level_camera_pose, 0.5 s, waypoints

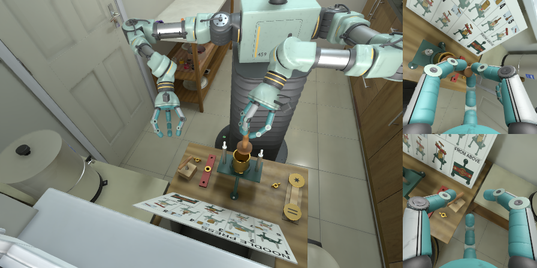R -164 553 462, 3 64 -77, -95 25 18, 53, tips 0 -35 147, 30 17 147, -30 17 147. L 99 475 386, -47 73 -49, -50 -68 -53, 13, tips 0 11 143, 15 -6 145, -15 -6 145. Base. Camera 774, -7 77 63, 100 8 0
R459638366503564423405525518053t500500500i500500500m500500500 L525619346453573451450432447013t500500500i500500500m500500500 B500500500

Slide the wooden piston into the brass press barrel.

L523622344453573450450431447000t500498499i488502495m512502495
